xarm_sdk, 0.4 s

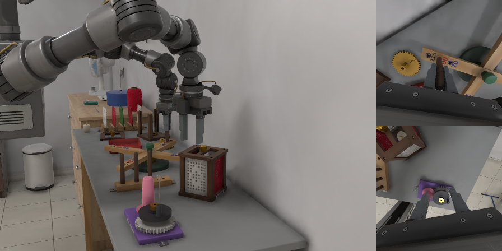R 527 -324 250, 0 0 -100, 46 -89 0, 48. L 636 302 130, 0 0 -100, -61 -79 0, 15. Base. Camera 159 -1358 541, 32 92 -23, 94 -33 0
right.set_servo_cartesian([527.3, -323.6, 250.0, -180.0, 0.2, 27.5])
right.set_gripper_position(373)
left.set_servo_cartesian([635.5, 302.1, 130.0, -179.9, 0.2, -37.7])
left.set_gripper_position(115)
base.move(0.0, 0.0, 0.0)

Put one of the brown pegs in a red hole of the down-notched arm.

right.set_servo_cartesian([527.2, -323.5, 250.1, -180.0, 0.2, 27.5])
left.set_servo_cartesian([635.9, 302.0, 128.7, -179.6, -0.1, -37.7])
left.set_gripper_position(277)
